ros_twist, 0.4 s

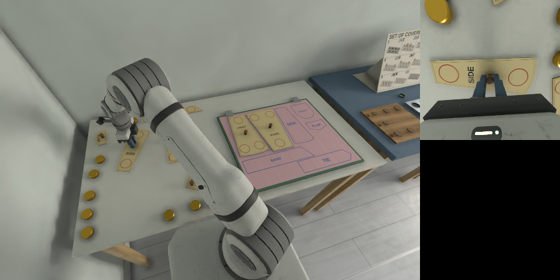R 606 323 19, -1 0 -100, 97 -23 -1, 17. Base. Camera -4 129 718, 60 -17 -78, -28 -96 0

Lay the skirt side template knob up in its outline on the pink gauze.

twist: {linear: {x: 0.001, y: 0.000, z: 0.030}, angular: {x: 0.00, y: 0.00, z: 0.00}}
gripper: {position: 0.014}
cmd_vel: {linear: {x: 0.000, y: 0.000}, angular: {z: 0.000}}
